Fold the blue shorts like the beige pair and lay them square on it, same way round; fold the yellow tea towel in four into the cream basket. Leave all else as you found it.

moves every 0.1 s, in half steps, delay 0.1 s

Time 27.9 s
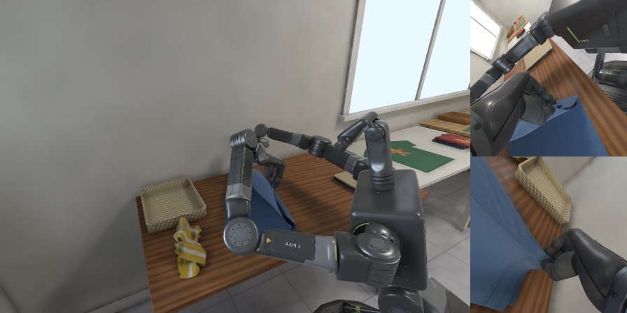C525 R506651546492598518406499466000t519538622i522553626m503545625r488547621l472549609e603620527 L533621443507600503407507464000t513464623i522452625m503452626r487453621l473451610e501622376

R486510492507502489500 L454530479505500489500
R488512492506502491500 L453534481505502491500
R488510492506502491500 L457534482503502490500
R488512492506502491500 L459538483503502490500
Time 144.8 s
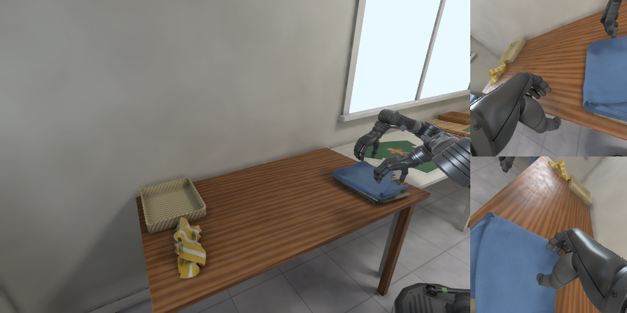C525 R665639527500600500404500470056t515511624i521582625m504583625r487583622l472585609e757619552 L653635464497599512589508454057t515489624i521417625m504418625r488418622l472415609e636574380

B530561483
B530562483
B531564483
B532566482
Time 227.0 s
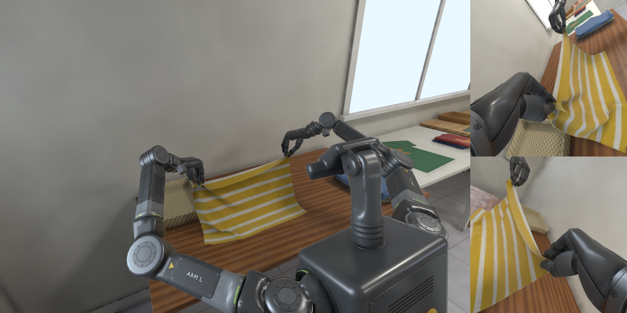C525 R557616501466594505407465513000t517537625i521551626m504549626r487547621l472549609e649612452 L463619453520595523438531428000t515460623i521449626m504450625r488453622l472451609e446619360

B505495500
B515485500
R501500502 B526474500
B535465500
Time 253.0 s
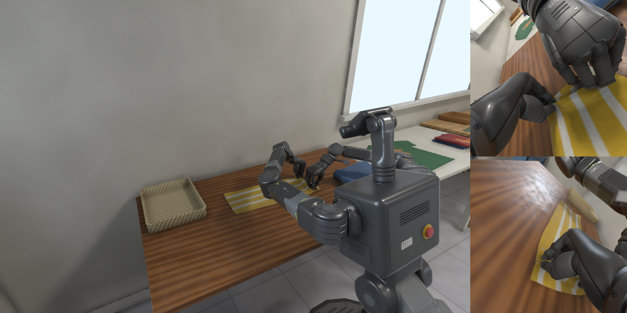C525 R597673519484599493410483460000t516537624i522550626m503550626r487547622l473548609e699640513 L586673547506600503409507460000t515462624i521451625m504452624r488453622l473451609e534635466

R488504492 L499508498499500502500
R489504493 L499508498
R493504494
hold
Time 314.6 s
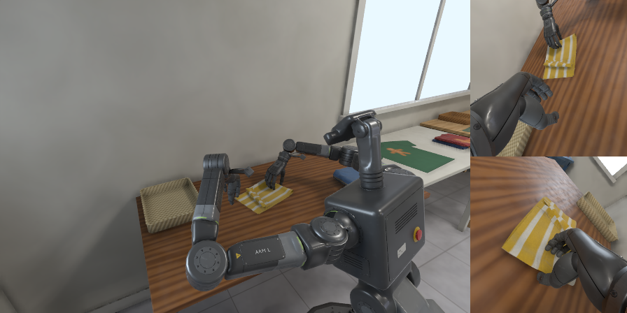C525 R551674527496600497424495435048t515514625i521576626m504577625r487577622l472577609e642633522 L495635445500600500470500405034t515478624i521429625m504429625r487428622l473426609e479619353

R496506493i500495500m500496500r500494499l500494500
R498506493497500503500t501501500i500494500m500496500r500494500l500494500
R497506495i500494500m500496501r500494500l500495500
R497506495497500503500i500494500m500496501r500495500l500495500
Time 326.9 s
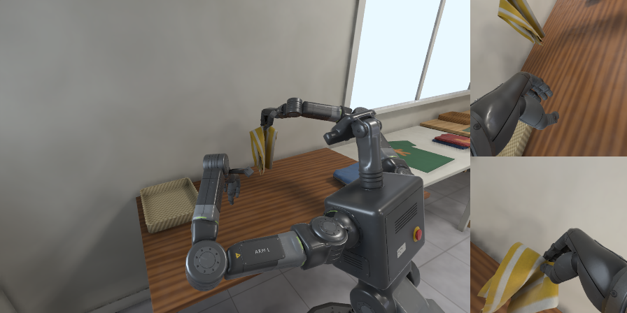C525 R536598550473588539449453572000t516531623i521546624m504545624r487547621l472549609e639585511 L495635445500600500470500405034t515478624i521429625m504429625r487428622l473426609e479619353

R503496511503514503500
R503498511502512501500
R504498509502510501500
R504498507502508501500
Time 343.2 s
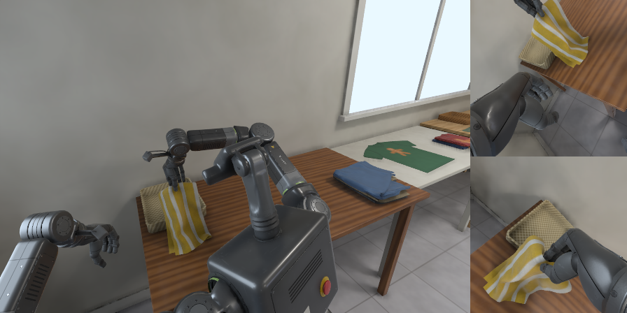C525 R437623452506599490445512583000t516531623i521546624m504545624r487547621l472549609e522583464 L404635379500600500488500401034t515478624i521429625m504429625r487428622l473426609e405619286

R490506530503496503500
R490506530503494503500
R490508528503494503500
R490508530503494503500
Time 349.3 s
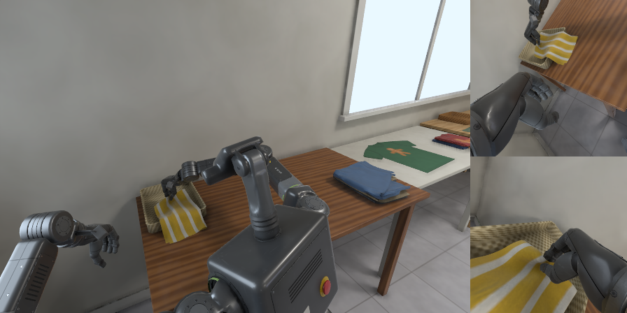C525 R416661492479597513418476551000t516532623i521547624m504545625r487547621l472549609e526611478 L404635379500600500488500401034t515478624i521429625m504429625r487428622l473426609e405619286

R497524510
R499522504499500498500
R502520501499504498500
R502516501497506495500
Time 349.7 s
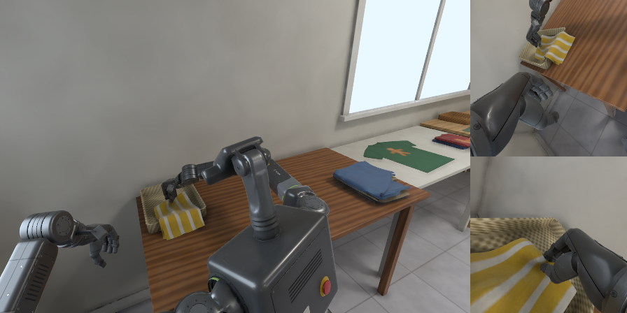C525 R415666493480597511417477550000t516532623i521547624m504545625r487547621l472549609e525614478 L404635379500600500488500401034t515478624i521429625m504429625r487428622l473426609e405619286

R502514501497506495500
R502512501497504495500
R502510499499504498500e491498495
R504508499499504498500
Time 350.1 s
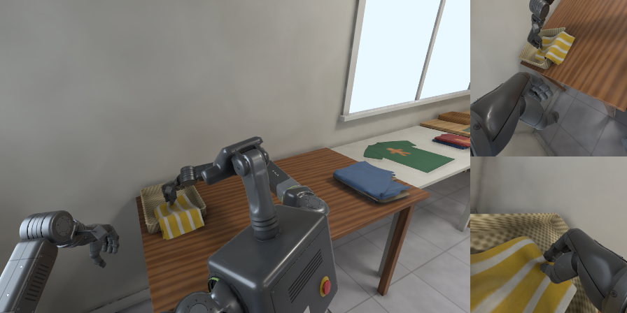C525 R415669493484598511418481553000t516532623i521547624m504545625r487547621l472549609e523615477 L404635379500600500488500401034t515478624i521429625m504429625r487428622l473426609e405619286

R503506497
R502506499499502498500
R502506499
hold
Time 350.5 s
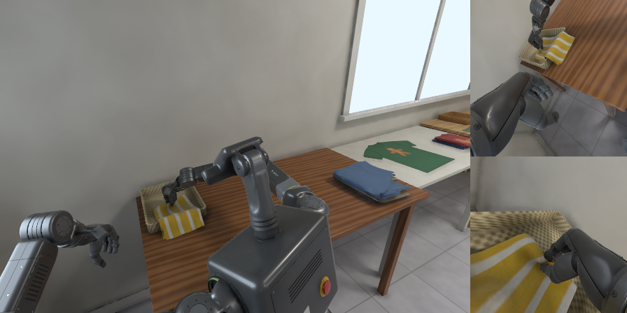C525 R416671493485598510419482555000t516532623i521547624m504546625r487547621l472549609e522615477 L404635379500600500488500401034t515478624i521429625m504429625r487428622l473426609e405619286

hold
hold
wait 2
R502498501498502499500t504537482i497480489m501491495r500501501l500501501
R502498501497502497500t502521492i499497497m500506499r499510502l497509502
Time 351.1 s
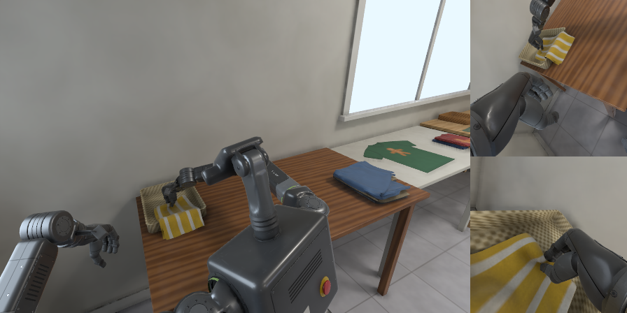C525 R416671493486598510419483555000t516532623i521547624m504546625r487547621l472549609e521615477 L404635379500600500488500401034t515478624i521429625m504429625r487428622l473426609e405619286

R502496501497502497500t500495500i500521502m499526502r499527502l498524502
R499496502497502495500t499481502i500533502m499531501r498530500l500526500
R499494504497504495500t499474503i500528500m500524500r501521499
R499492502497504495500t499484501m500512499r502510498l502508499
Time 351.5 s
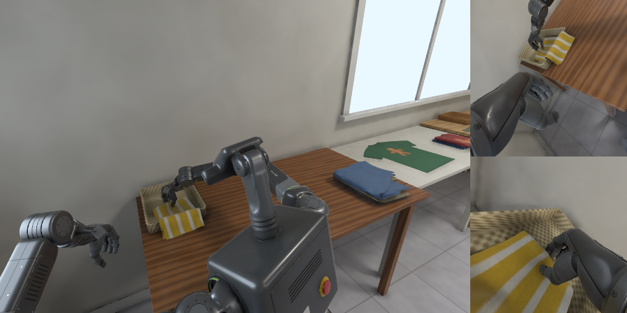C525 R415671493489599508419486557035t515523624i521573627m504573626r485575623l470574611e520615476 L404635379500600500488500401034t515478624i521429625m504429625r487428622l473426609e405619286

R503492503495506495500t500495500i500504499r502503499l502507499
R501492502495510495500l501505499
R501492504495514495500
R501490504495516495500
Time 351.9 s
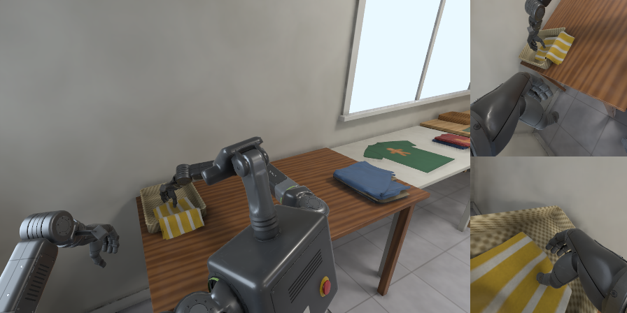C525 R415670494493600505422491562053t515513625i521581625m504580625r488581622l472582610e518614475 L404635379500600500488500401034t515478624i521429625m504429625r487428622l473426609e405619286

R503488505493518494500
R503488505495518495500
R503488503495520495500
R505490504495520495500
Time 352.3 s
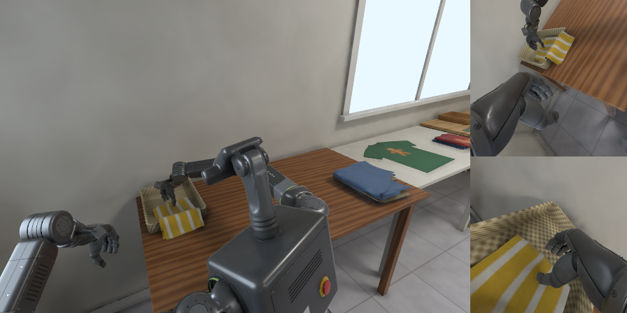C525 R415669495497600502429496571053t515513625i521581625m504580625r488581622l472583609e514613473 L404635379500600500488500401034t515478624i521429625m504429625r487428622l473426609e405619286

R503490503495518496500
R503490503497518497500
R503490503497518497500
R504490501497518497500
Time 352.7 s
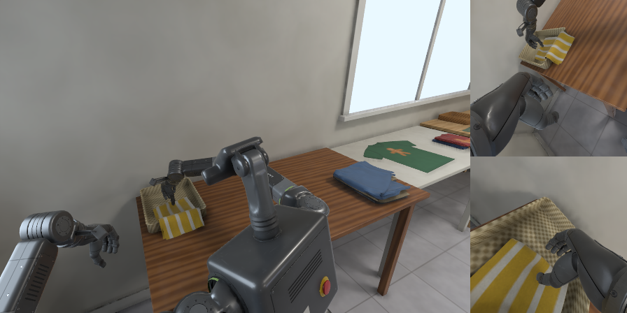C525 R416667495500600499439501579053t515513625i521581625m504580625r488581622l472583609e511612470 L404635379500600500488500401034t515478624i521429625m504429625r487428622l473426609e405619286

R505492504496520499500
R504490501498518499500e479492486
R505492504499516498500
R503492503499512498500
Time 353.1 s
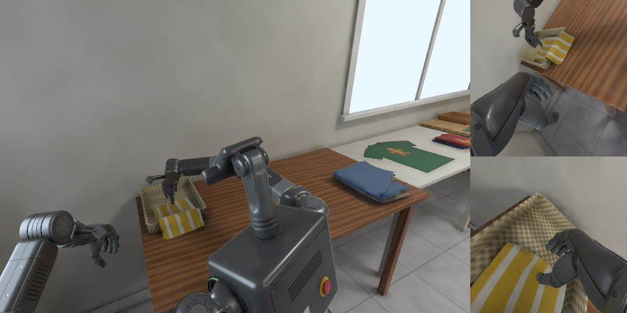C525 R416666495501600497450503586053t515513625i521581625m504580625r488581622l472583609e508611468 L404635379500600500488500401034t515478624i521429625m504429625r487428622l473426609e405619286

R504496501
hold
hold
R502500499500502500500
R503504497501502502500
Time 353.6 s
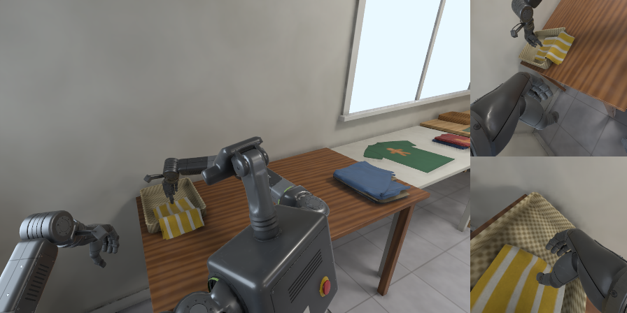C525 R416665496502600496453504588053t515513625i521581625m504580625r488581622l472583609e507611467 L404635379500600500488500401034t515478624i521429625m504429625r487428622l473426609e405619286

R504508495
R506512493503502503500
R504516495
R504518495504502501500
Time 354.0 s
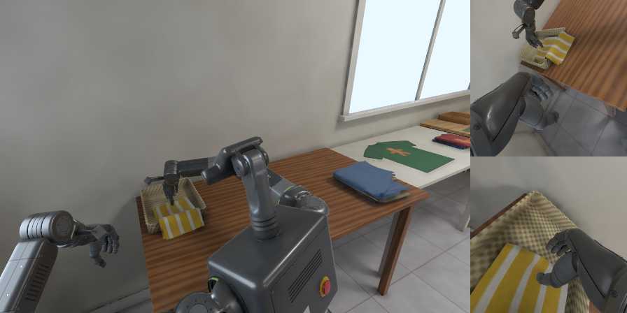C525 R417667495501600498455502589053t515513625i521581625m504580625r488581622l472583609e507611467 L404635379500600500488500401034t515478624i521429625m504429625r487428622l473426609e405619286

R503520497
R503520497
R504518501
R502514501
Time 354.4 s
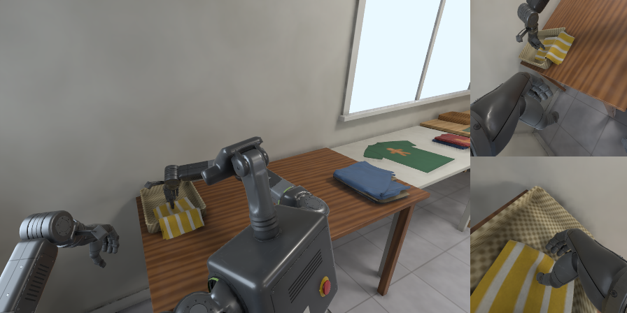C525 R416672494501600499455501589053t515513625i521581625m504580625r488581622l472583609e507613468 L404635379500600500488500401034t515478624i521429625m504429625r487428622l473426609e405619286

hold
R502504499
Rt500501500
hold
hold
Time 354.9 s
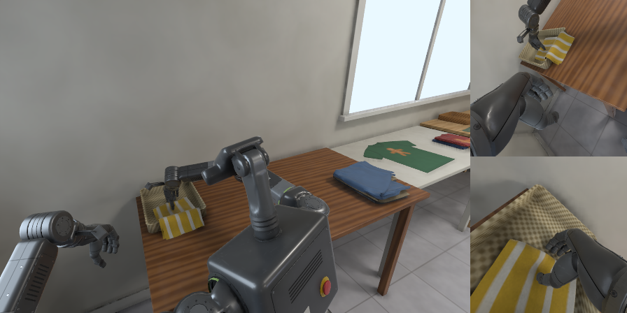C525 R416673494500600499455501589053t515512625i521581625m504580625r488581622l472583609e507614468 L404635379500600500488500401034t515478624i521429625m504429625r487428622l473426609e405619286

R505504497504500501500t500505500i500495500m500495500r500495500l500496500
R505502495505500504500
R508502494t500505500i500495500m500495500r500495500l500496500
R506504493t500505500i500495500m500495500r500495500l500496500
R505504495t500504500i500495500m500495500r500495500l500496500
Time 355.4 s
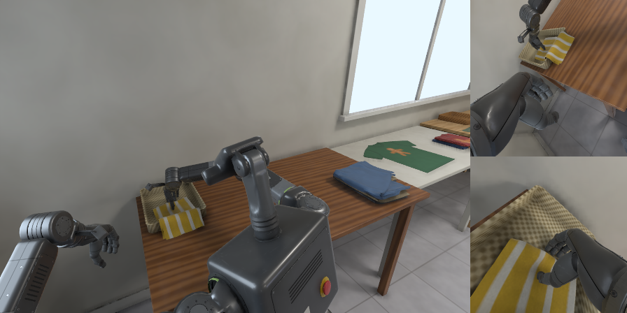C525 R417672493499600500455499589045t515516625i521576625m504575625r488576622l472579609e508613468 L404635379500600500488500401034t515478624i521429625m504429625r487428622l473426609e405619286

R505504495t500505500i500495500m500495500r500495500l500496500
R507504496t500505500i500495500m500495500r500495500l500496500
R508504494t500505500i500495500m500495500r500495500l500496500
R508504494t500505500i500495500m500495500r500495500l500495500
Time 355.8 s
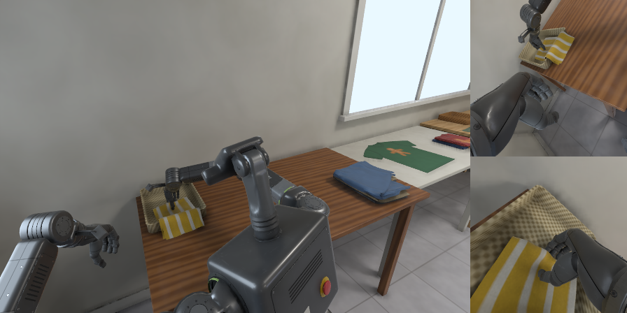C525 R417672492499600500455499589034t515520625i521569625m504569625r488569622l472574609e508613469 L404635379500600500488500401034t515478624i521429625m504429625r487428622l473426609e405619286

R505504495t500505500i500495500m500495500r500495500l500495500
R505504495t500505500i500494500m500495500r500495500l500495500
R505504495t500505500i500494500m500495500r500495500l500494500e499494498
R508504494t500506500i500494500m500494500r500495500l500494500
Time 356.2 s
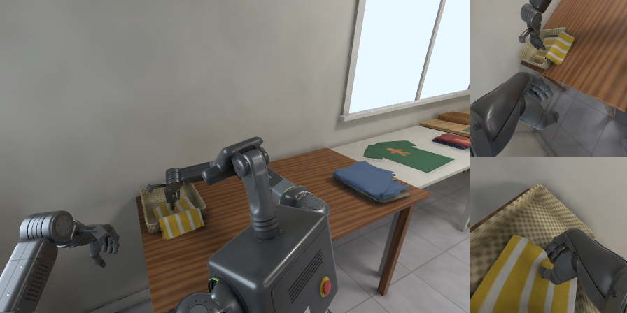C525 R418672491499600501455499589023t515525625i521563626m504563626r488563622l472567609e509613469 L404635379500600500488500401034t515478624i521429625m504429625r487428622l473426609e405619286

R508504494t500506500i500494500m500494500r500495500l501494500
R508506494t500506500i500493500m500494500r500495500l501494500
R505506495t500506499i500493499m500493499r500494500l500494500
R506506493t500507500i500491499m500492499r500494500l500494500
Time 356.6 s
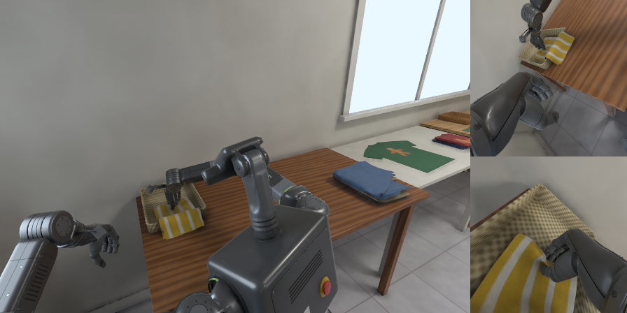C525 R418672490499600501455499589012t515530625i521557627m504558627r488557622l473560610e509611469 L404635379500600500488500401034t515478624i521429625m504429625r487428622l473426609e405619286

R506506493t500503499i500491498m501492498r500494500l500494500
Rm501492498r500494500l500494500
R505506497t501519494i499490496m501493497l500495500
Rt503535486i498483492m501491495
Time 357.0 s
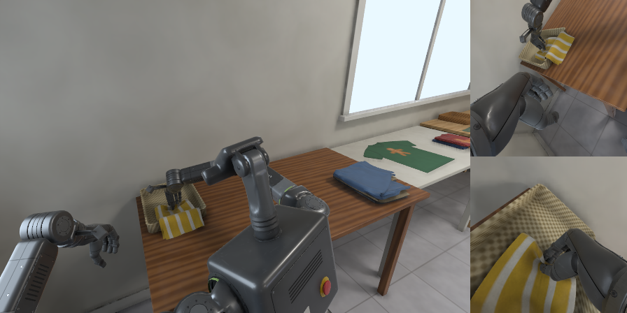C525 R419672489499600501455499590004t515532625i522551626m504551626r487549622l472552610e510611469 L404635379500600500488500401034t515478624i521429625m504429625r487428622l473426609e405619286

Rt506545476i497478488m501488493r500499499
Rm501487492
Rt506543475i498475487
Rt506543475m502486492
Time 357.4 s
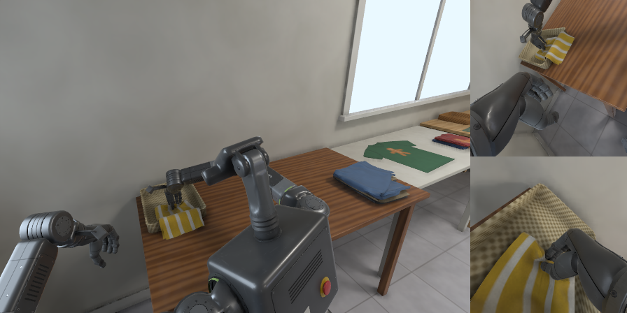C525 R419673489499600501455499589000t515536624i521551626m503551626r487548622l472549610e510611469 L404635379500600500488500401034t515478624i521429625m504429625r487428622l473426609e405619286

Rt506544475i497474486
hold
Rm501485492
R504502501502498501500
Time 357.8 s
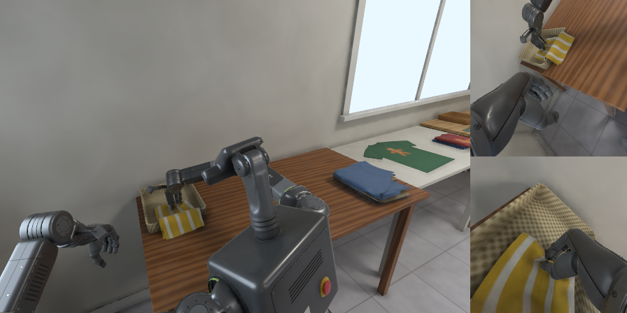C525 R419673489499600501455499589000t516536624i521551626m505551626r487548622l472549610e510611469 L404635379500600500488500401034t515478624i521429625m504429625r487428622l473426609e405619286

R502498501
R501490502502496501500
R501484502504494501500
R501476504506492502500
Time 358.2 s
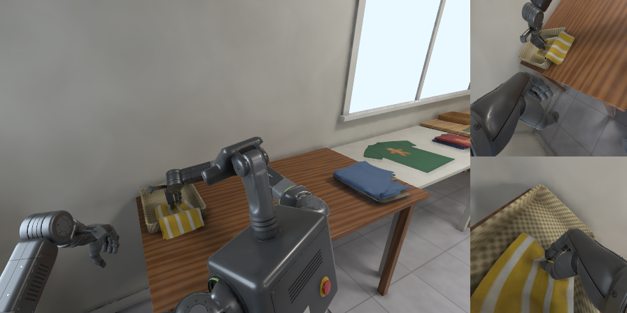C525 R419672489499600502454498589000t516536624i521551626m504551626r487547622l472549610e510611469 L404635379500600500488500401034t515478624i521429625m504429625r487428622l473426609e405619286

R499474504505492504500
R498474506505492504500
R498476508505492504500
R498476508505490504500
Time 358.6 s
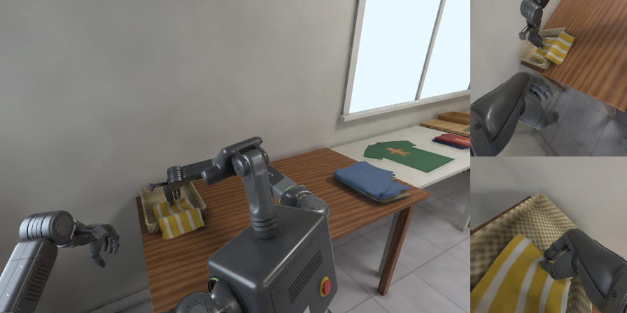C525 R418667490497600506449494586000t516536624i521551626m504551626r487547622l472549610e512609470 L404635379500600500488500401034t515478624i521429625m504429625r487428622l473426609e405619286

R497478510505490505500
R497478510505490505500
R499480512505490505500
R498482514507490504500
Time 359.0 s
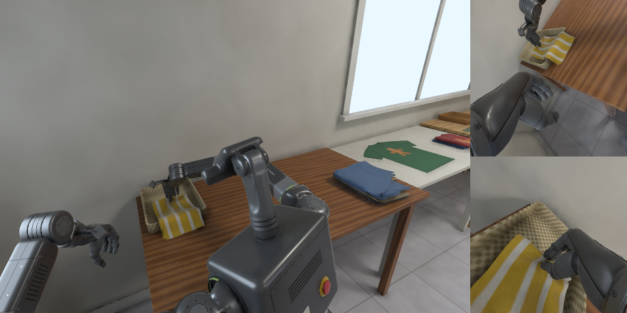C525 R417663492493599509444489582000t516536624i521551626m504551626r487547622l472549610e514608471 L404635379500600500488500401034t515478624i521429625m504429625r487428622l473426609e405619286

R498482516507490504500
R496484515507492506500
R495484517505492505500
R497488518505492505500
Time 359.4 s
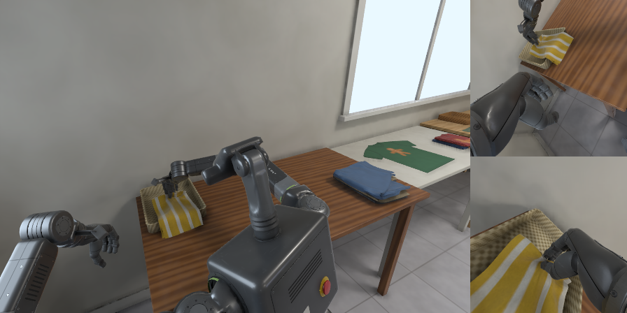C525 R416660496489599513439484577000t516536624i521551626m504551626r487547622l472549610e516607472 L404635379500600500488500401034t515478624i521429625m504429625r487428622l473426609e405619286

R497488518505492504500e502498501
R498492514505494504500e502494499
R500492508503496503500e500498500
R501494504
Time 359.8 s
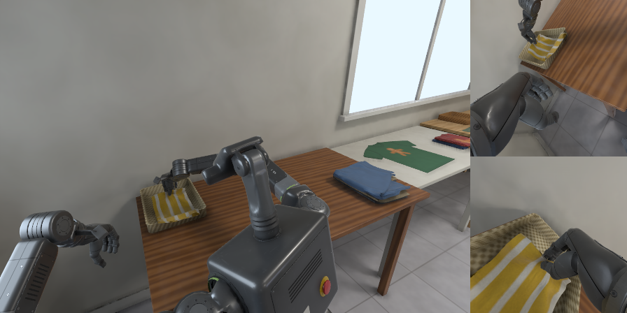C525 R415659499487598515436480574000t516536624i521551626m504551626r487547622l472549610e517607472 L404635379500600500488500401034t515478624i521429625m504429625r487428622l473426609e405619286

hold
hold
hold
hold
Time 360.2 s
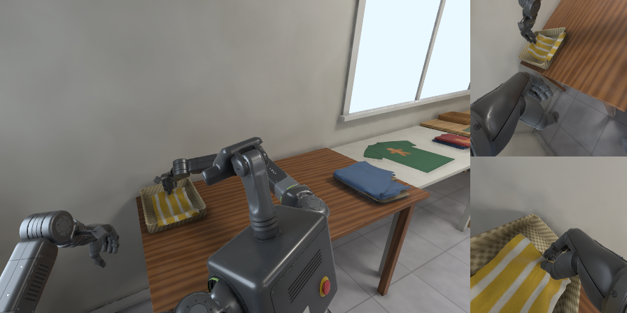C525 R414658499486598515435479573000t516536624i521551626m504551626r487547622l472549610e517607473 L404635379500600500488500401034t515478624i521429625m504429625r487428622l473426609e405620286

hold
R501502502
R501506504
R500512508
R497516510500502500500
R497520512500504500500
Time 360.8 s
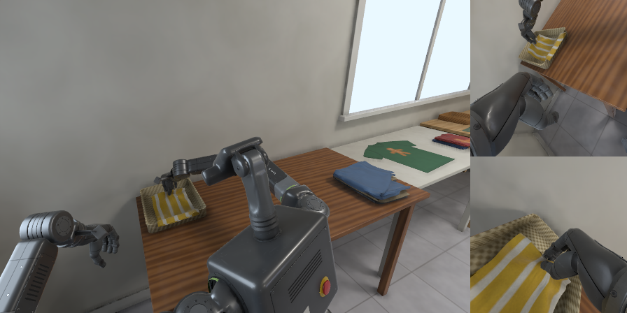C525 R414659500486598515435479574000t516536624i521551626m504551626r487547622l472549610e516608473 L404635379500600500488500401034t515478624i521429625m504429625r487428622l473426609e405620286

R497520512500504500500
R499520510500504500500
R500518508
R499520504498504499500
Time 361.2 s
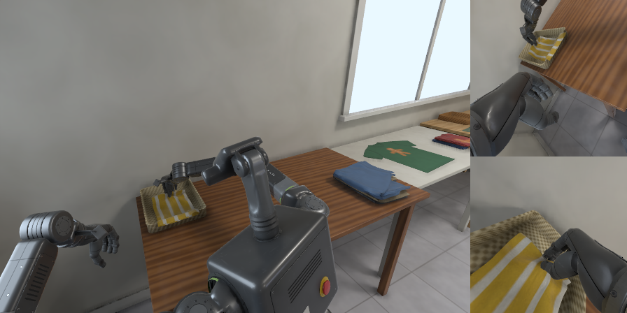C525 R413664502487598516437480575000t516536624i521551626m504551626r487547622l472549610e514611472 L404635379500600500488500401034t515478624i521429625m504429625r487428622l473426609e405620286

R499518504498504499500
R501518504497504497500
R503518505
R501514502498502499500
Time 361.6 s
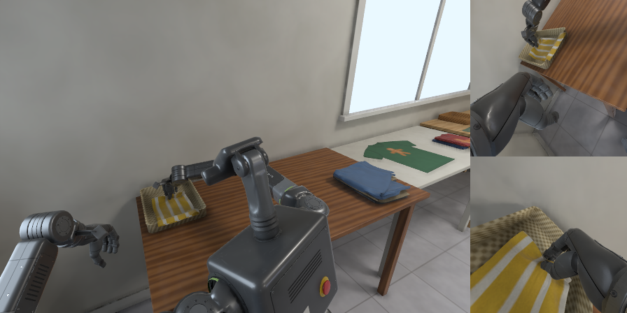C525 R413668503488598515439481577000t516536624i521551626m504551626r487547622l472549610e513613471 L404635379500600500488500401034t515478624i521429625m504429625r487428622l473426609e405620286

R502508501498502499500
R502504499
hold
hold
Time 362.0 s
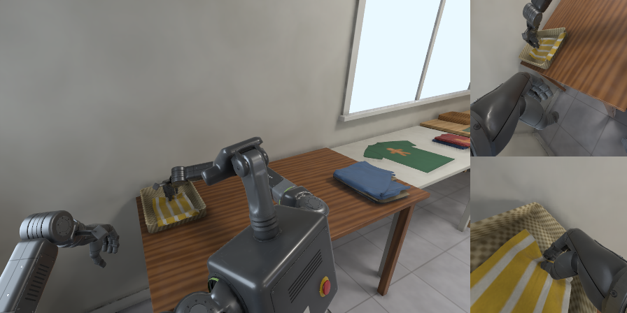C525 R413670504489599513440483578000t516536624i521551626m504551626r487547622l472549610e512614471 L404635379500600500488500401034t515478624i521429625m504429625r487428622l473426609e405620286

hold
Rt505543477
R502498501t503530486i498485493m500494495r499507501l499506501
R502496501498500499500t500503498i500507500m500512499r499521502l498516501
R501496502t499482500i500522499m500521500r500524501l500527500
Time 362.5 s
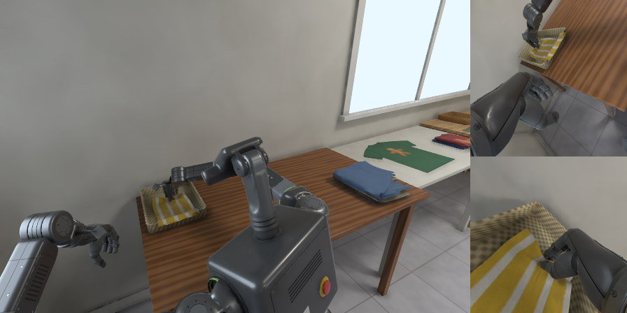C525 R413671504489599513440483578000t516537624i521552626m504551626r487549622l472550610e512615471 L404635379500600500488500401034t515478624i521429625m504429625r487428622l473426609e405620286

R501494502497500497500t500477501i501522500m500517500r500520499l501519499
R502494501t500480501i501519499m500515500r501511498
R502492499t500493500i500507500l501506499
R504492501498502499500m500504500
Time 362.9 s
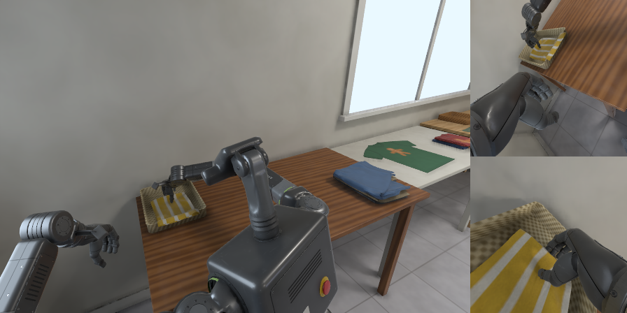C525 R412670504491599512439485578040t515518625i521575626m504572626r487575622l472574610e511615471 L404635379500600500488500401034t515478624i521429625m504429625r487428622l473426609e405620286

R504488501496502499500i500499500
R504486501497500497500
R504482499497500497500
R504480499e493490494
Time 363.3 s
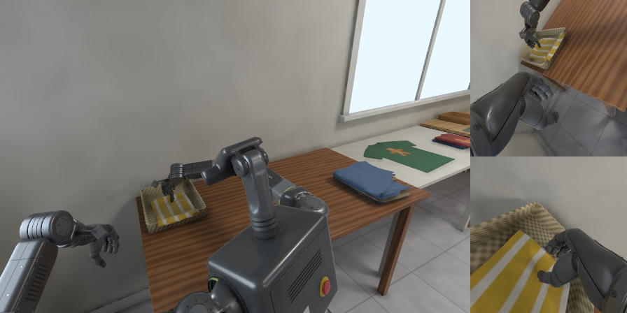C525 R412669504492599510440487579044t515517624i521576625m504577626r487577621l472579609e510614470 L404635379500600500488500401034t515478624i521429625m504429625r487428622l473426609e405620286

R505476497e501486496
R507474496501498502500e506486502
R512474493505496504500e515482506
R514468494507496506500e518480509
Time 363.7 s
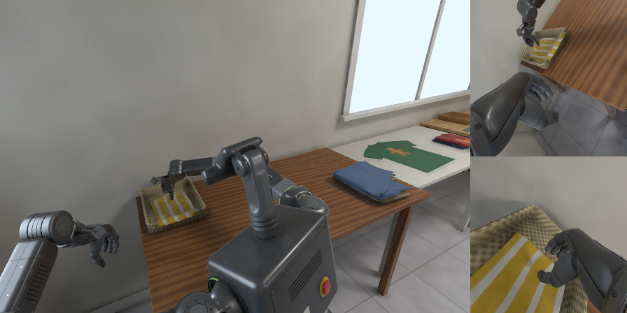C525 R413665503493599509439488579044t515517624i521576625m504577626r487577621l472579609e511612470 L404635379500600500488500401034t515478624i521429625m504429625r487428622l473426609e405619286

R517464490507496506500
R518464486507498506500
R519464484509496506500
R519468482509496506500
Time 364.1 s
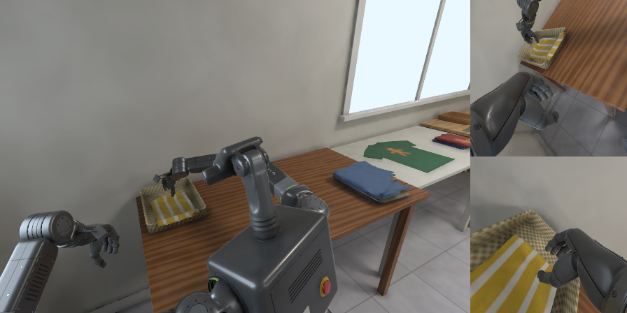C525 R415658502489598514438482576044t515517624i521576625m504577626r487577621l472579609e516607472 L404635379500600500488500401034t515478624i521429625m504429625r487428622l473426609e405619286

R520472481507496506500
R521474477506496508500
R520476472506494508500
R521476468508494508500
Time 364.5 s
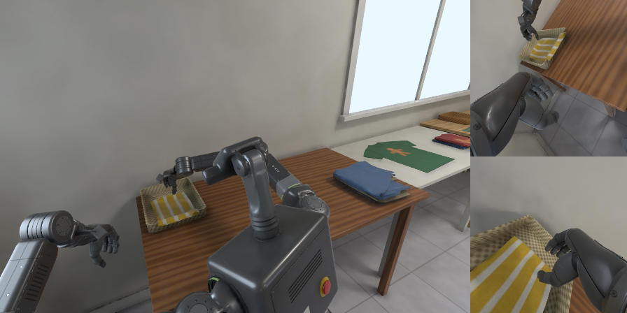C525 R419653498484597519437475574044t515517624i521576625m504577626r487577621l472579609e522604474 L404635379500600500488500401034t515478624i521429625m504429625r487428622l473426609e405619286

R520478464509494506500e524484504
R521480462507496506500e518480501
R519484468505496504500
R515490477503498503500
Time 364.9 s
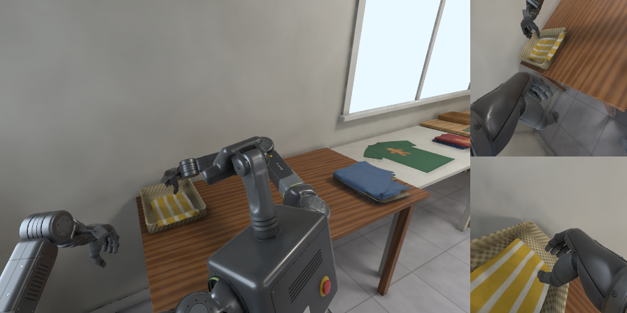C525 R422649491478595523436468570044t515517624i521576625m504577626r487577621l472579609e527600475 L404635379500600500488500401034t515478624i521429625m504429625r487428622l473426609e405619286

R508494488
hold
hold
R504498501500498500500
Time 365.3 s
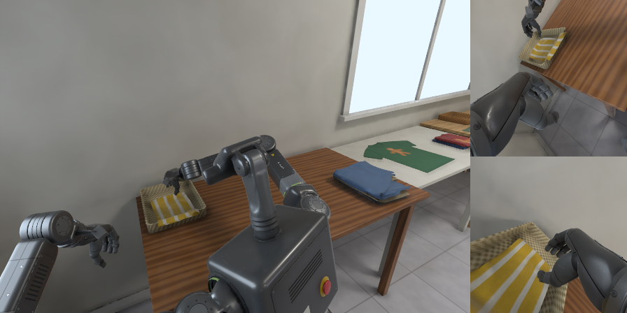C525 R423648488476594525436466568044t515517624i521576625m504577626r487577621l472579609e528599476 L404635379500600500488500401034t515478624i521429625m504429625r487428622l473426609e405619286

hold
hold
B501502495
B503508481
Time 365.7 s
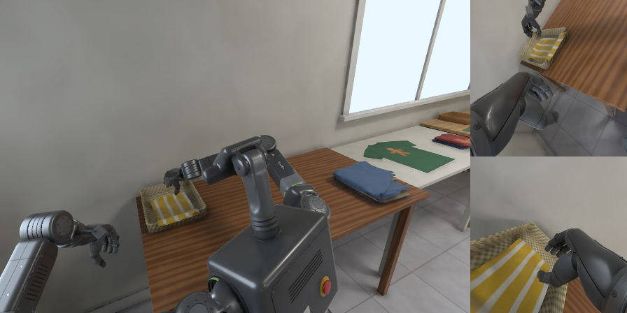C525 R424648488476594524435466568044t515517624i521576625m504577626r487577621l472579609e529599476 L404635379500600500488500401034t515478624i521429625m504429625r487428622l473426609e405619286

B505515463
B508522447
R499498498 B509525440
B509524442
